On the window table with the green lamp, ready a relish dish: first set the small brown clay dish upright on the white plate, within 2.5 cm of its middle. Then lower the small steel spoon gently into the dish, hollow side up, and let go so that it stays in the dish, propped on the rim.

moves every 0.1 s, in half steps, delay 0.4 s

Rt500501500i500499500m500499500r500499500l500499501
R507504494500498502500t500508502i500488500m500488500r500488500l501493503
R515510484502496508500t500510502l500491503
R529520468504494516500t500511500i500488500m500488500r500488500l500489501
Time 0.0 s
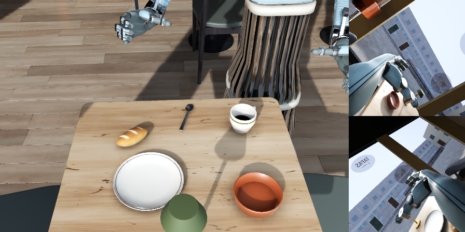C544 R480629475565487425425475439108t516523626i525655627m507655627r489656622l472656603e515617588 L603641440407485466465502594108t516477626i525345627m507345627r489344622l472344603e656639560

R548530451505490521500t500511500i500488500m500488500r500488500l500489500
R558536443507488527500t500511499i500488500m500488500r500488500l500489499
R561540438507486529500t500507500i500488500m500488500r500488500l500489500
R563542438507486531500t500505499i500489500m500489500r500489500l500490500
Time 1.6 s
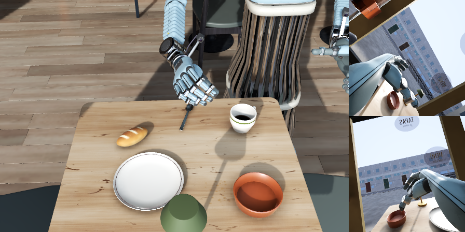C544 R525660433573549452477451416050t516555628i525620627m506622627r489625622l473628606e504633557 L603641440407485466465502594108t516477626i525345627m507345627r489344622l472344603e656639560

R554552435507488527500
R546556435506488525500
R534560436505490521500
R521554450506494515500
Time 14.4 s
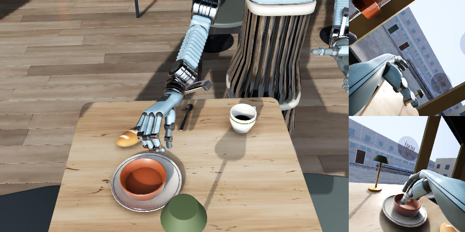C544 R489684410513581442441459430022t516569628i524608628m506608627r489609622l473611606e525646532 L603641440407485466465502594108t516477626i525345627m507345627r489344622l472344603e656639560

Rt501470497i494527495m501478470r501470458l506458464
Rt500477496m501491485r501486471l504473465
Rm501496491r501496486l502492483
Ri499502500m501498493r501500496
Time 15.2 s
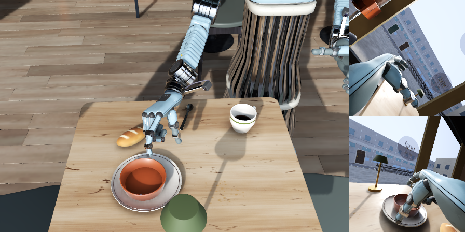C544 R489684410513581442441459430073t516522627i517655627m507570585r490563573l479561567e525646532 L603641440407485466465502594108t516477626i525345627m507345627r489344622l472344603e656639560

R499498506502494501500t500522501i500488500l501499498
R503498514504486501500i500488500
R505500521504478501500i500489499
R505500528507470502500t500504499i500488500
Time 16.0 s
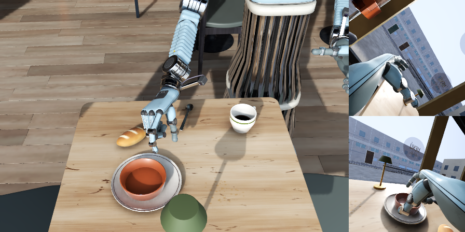C544 R490684414519582447451461422045t516543628i516639627m507569582r491563572l479561563e515643537 L603641440407485466465502594108t516477626i525345627m507345627r489344622l472344603e656639560

R507498531511464502500t500512500i500490500
R507498531509464502500t500512500i500495500
R508498533509464502500t500512499i500497500
R508498533509464502500t499501500
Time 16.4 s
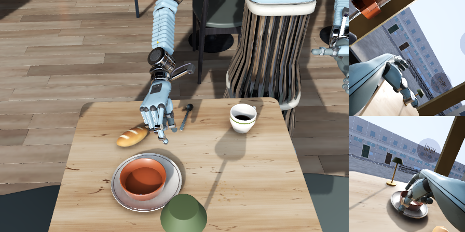C544 R492684422529586459474466410036t517544628i517623627m507569582r491563572l479561563e495632543 L603641440407485466465502594108t516477626i525345627m507345627r489344622l472344603e656639560

R509498531509466502500t499501500i500496500m500499497r499500498l501500498
R509498529511466502500t499505499i500499500m500499499r499500500l501500500
R509498531511464502500t499505499
R509498531509464504500t499505499r500500501e479470474
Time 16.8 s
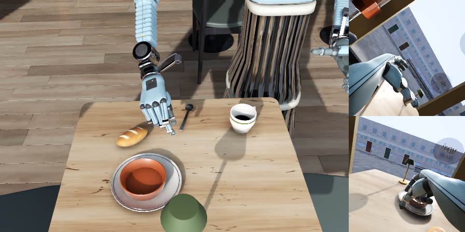C544 R494684428536589472496471404021t517555628i517616627m507570582r491563572l479561563e481619541 L603641440407485466465502594108t516477626i525345627m507345627r489344622l472344603e656639560

R509498531509466502500t499500500i500499500
R509498531509466502500t499501500i500497500m500499497r500500497l501500498
R511500530509464504500i500499500m500499500r500501500l501500500
R511500530509464502500t499503499i500501500
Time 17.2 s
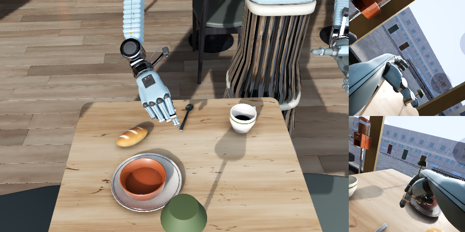C544 R497684437540591490525479406015t517561627i517614627m507570582r490563572l479561563e473609536 L603641440407485466465502594108t516477626i525345627m507345627r489344622l472344603e656639560

R511498530511466502500r500500501
R512498532511466503500
R514500532509466504500
R511502530509466502500
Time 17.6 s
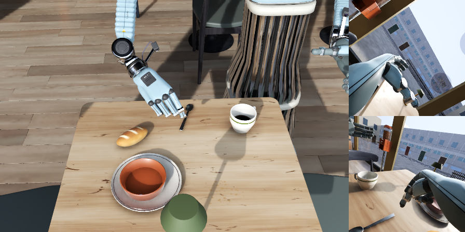C544 R499684444538592505547485413014t517561627i517612627m507570581r491563570l479561562e470605530 L603641440407485466465502594108t516477626i525345627m507345627r489344622l472344603e656639560

R512506532509466502500t499499500
R514510532509464502500
R514514532511464502500
R514522532511466503500
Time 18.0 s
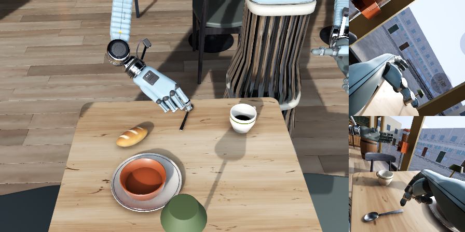C544 R501684452533592521568492427011t517564627i517614627m507570581r491563571l480561563e469601524 L603641440407485466465502594108t516477626i525345627m507345627r489344622l472344603e656639560

R514532532509468504500
R513538530507470502500
R509538520506478501500
R507530513504486501500
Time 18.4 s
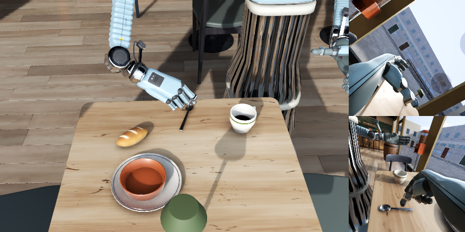C544 R504687460523590536587498450012t517563627i517614627m507570581r491563571l480561563e471602516 L603641440407485466465502594108t516477626i525345627m507345627r489344622l472344603e656639560

R503514505
hold
R500500500
hold
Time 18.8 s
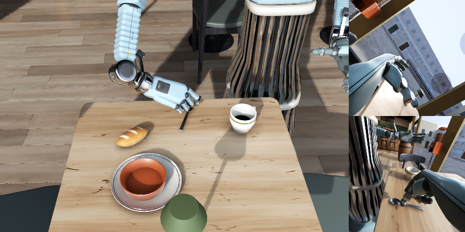C544 R505695466514588545595501468012t517563627i517614627m507570581r491563571l480561563e475608508 L603641440407485466465502594108t516477626i525345627m507345627r489344622l472344603e656639560

R502502501
R505508505500498500500
R507518513
R511530518500498500500
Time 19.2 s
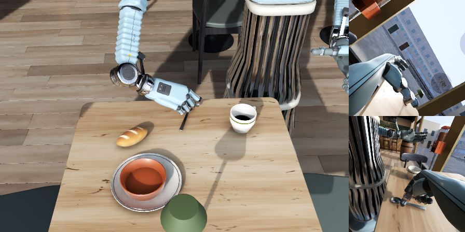C544 R506696467513588545595502469012t517563627i517614627m507570581r491563571l480561563e477609507 L603641440407485466465502594108t516477626i525345627m507345627r489344622l472344603e656639560

R513534521500496500500
R512532518
R507526513
R504518507
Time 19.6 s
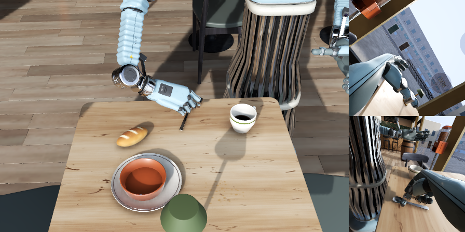C544 R507699469512588545596502470012t517563627i517614627m507570581r491563571l480561563e477610507 L603641440407485466465502594108t516477626i525345627m507345627r489344622l472344603e656639560

R503512503
hold
R499506502i499502501
hold
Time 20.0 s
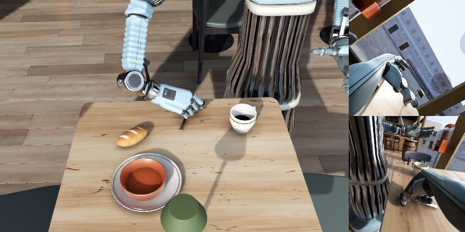C544 R509705472512588545596501472012t517563627i517614627m507570581r491563571l480561563e480614507 L603641440407485466465502594108t516477626i525345627m507345627r489344622l472344603e656639560

hold
R500500500t499505499i499496501
R500498500t500505499
R500498500500500502500i500495500
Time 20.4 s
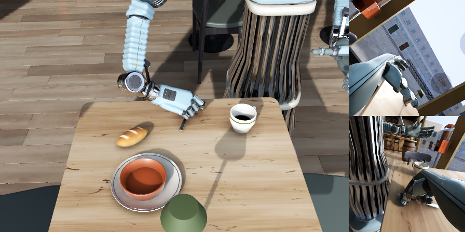C544 R509706472512588545596501472012t517563627i517614626m507570581r491563571l480561563e481615507 L603641440407485466465502594108t516477626i525345627m507345627r489344622l472344603e656639560

R499498502t499504501i500495500
Rt499504500i500495500m499500500
Ri500495500
Rt500504499i501495500
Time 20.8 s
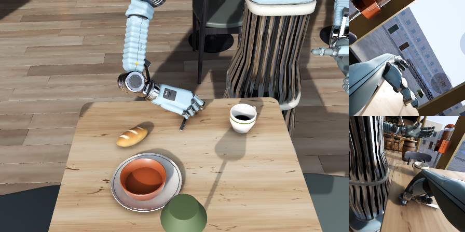C544 R509706472512588545596501472007t517567626i516611627m507570581r491563571l480561563e481615507 L603641440407485466465502594108t516477626i525345627m507345627r489344622l472344603e656639560

hold
Ri500495500
Rt499503500i500497499m501499500l500500499
Rt499502500i500497499m501499498r500500498l500500498
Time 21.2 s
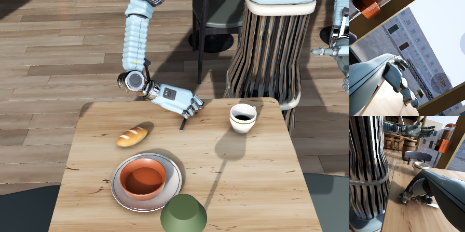C544 R509705472512588546596502472002t517570627i516607627m506569581r491563571l480561563e480614508 L603641440407485466465502594108t516477626i525345627m507345627r489344622l472344603e656639560

Rt498502501i500496499m501499496r500500496l501500497
R500500500m501499496l501500496
Rt498501501r499500497
Rt498500500i501497500m501500496r499501497
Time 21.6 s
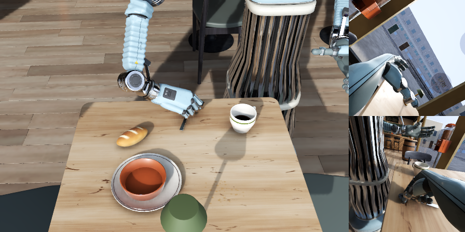C544 R509705472512588546596502472000t518572627i517606627m506569581r491563571l479561563e480614508 L603641440407485466465502594108t516477626i525345627m507345627r489344622l472344603e656639560

Ri501497500m501500497l501500498
Rt498500500i501496500
Rt497500500i500496499l501500499
R500498500i500495499r500500499
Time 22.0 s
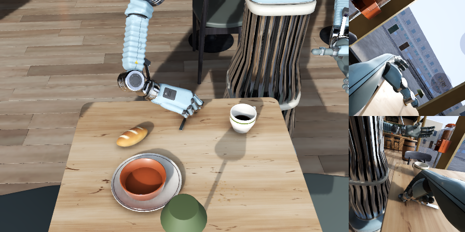C544 R509705472512588546596502472000t519576627i517604627m507566581r491562567l479561559e480614507 L603641440407485466465502594108t516477626i525345627m507345627r489344622l472344603e656639560

R500484498500502500500t497502499
R497466495500506502500i501495499m501500496l501500499
R496436491499510502500t498503499i501495499m501499496r500501498
R495412487499516502500t498503499i501494499m501499496r499501497l500500497
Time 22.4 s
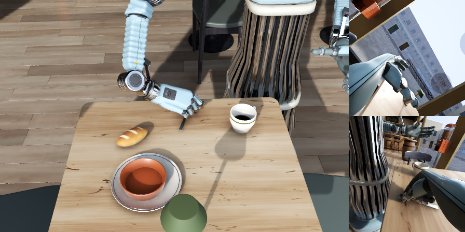C544 R509705472512588545596502472000t519576627i517602627m507566582r490563566l479561557e480614507 L603641440407485466465502594108t516477626i525345627m507345627r489344622l472344603e656639560

R492402477497522503500t498504498i501493498r499500496l500500497
R494406465497526503500t498505498r499500497l500500497
R493426446497530505500t498506498i501493498m501499495r500501497l501501498
R494452432497534505500i501492498
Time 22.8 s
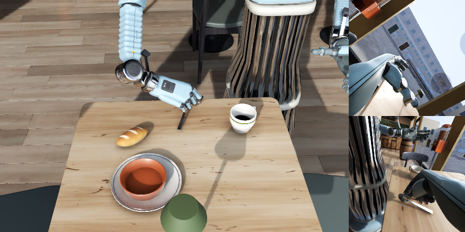C544 R508697471512589545595503468000t519576627i517601627m507565582r491563565l479561557e475608512 L603641440407485466465502594108t516477626i525345627m507345627r489344622l472344603e656639560

R496474423495536505500t498507498i501491498r500501500
R495490419496536507500i501491497
R495496419496536507500t498508497i501490497l501499501e503508489
R491500420494536508500t498509497
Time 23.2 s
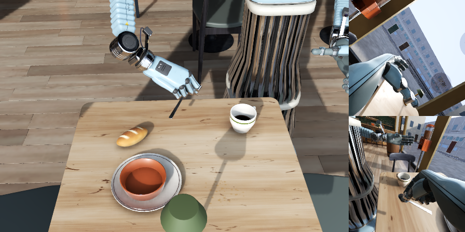C544 R507677461517590539585506448000t519575627i518601627m506564582r490563560l479562553e466592518 L603641440407485466466502594108t516477626i525345627m507345627r489344622l472344603e656639560

R486500423494536508500t498510496i502489497
R480500425494536508500l501500500
R473502428494536508500t498511496i502488496
R465502432494536508500i502487496m501500495r499501499l500500499
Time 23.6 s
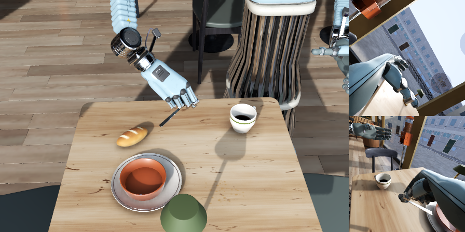C544 R506674443522592531567508427000t519575628i517600626m506564581r491563561l479562553e466590516 L603641440407485466465502594108t516477626i525345627m507345627r489344622l472344603e656639560

R459500434494536510500
R452500437496536509500t499512496i503486496
R446500439496536507500
R443504442494536510500t499513495i503485495m501500494r500500499l501500499
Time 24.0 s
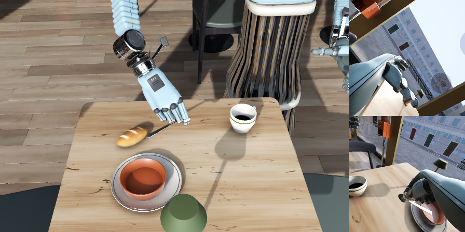C544 R502674428524594522548508412000t519575627i517601627m506562581r491563561l479562554e467590512 L603641440407485466465502594108t516477626i525345627m507345627r489344622l472344603e656639560

R441508444494536510500
R444516446496534509500t499515494i502484494r500501498l501501498
R453536450496532509500
R461552456496528507500i502482493
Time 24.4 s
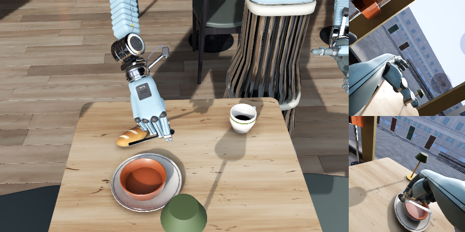C544 R490674412524596511518507402000t519575627i518600627m506563581r490564560l478562553e468589506 L603641440407485466465502594108t516477626i525345627m507345627r489344622l472344603e656639560

R474564467498522507500
R485568479498516507500
R492558485497510505500
R494544493499508504500
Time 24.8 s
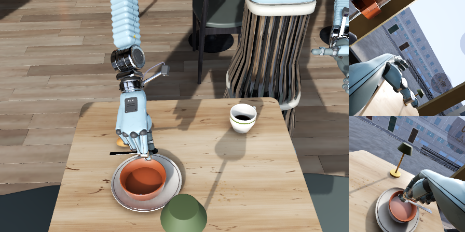C544 R479680400521598503493504400000t519575627i518600627m506562581r490565558l478563551e471588496 L603641440407485466465502594108t516477626i525345627m507345627r489344622l472344603e656639560

R498526499
hold
R498502500t498512496i502487496r500500499l500500499
Rt498508498i501492498r500501498l500500498
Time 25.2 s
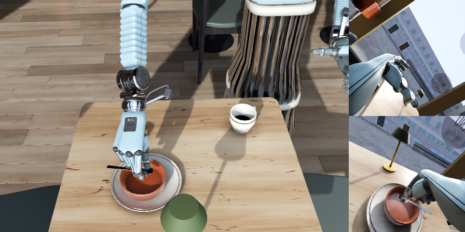C544 R476693395519598499482502402000t519575627i517600627m506562581r490565558l479563551e479599490 L603641440407485466465502594108t516477626i525345627m507345627r489344622l472344603e656639560

Rt498505499i501495499
hold
Rr499500500l501500500
R502504500
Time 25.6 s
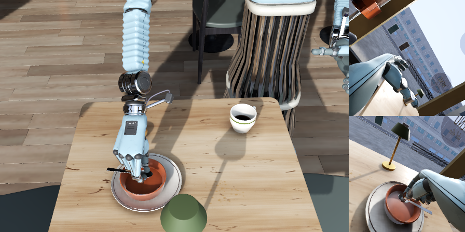C544 R475694395518598498481502402000t519575627i517600627m506562581r490565558l478563551e481602489 L603641440407485466465502594108t516477626i525345627m507345627r489344622l472344603e656639560

R502514500r500500501l501500501
R500522502r500500501
R500522502
R500520502t498506498i501494498
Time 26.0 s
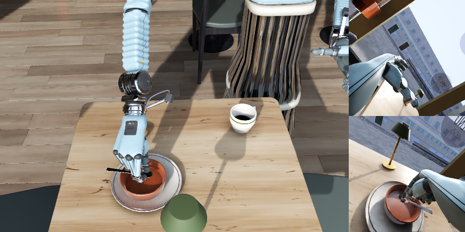C544 R475695395517598499481502402000t518575628i517600627m506563580r490565556l478563550e481602489 L603641440407485466465502594108t516477626i525345627m507345627r489344622l472344603e656639560

R500514500
R500510500t498505498i501495498
Rt498506498i501494498
R500504502t498508497i501491497m501499495
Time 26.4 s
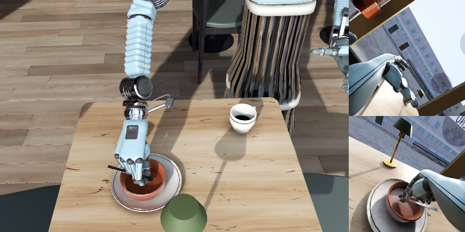C544 R475699395518598499481502402000t518575628i517600627m506563580r490565557l478563551e484607490 L603641440407485466465502594108t516477626i525345627m507345627r489344622l472344603e656639560

Rt499509497i502489497
Rt499511496i502486496
R500500500t499512496i503485496
hold
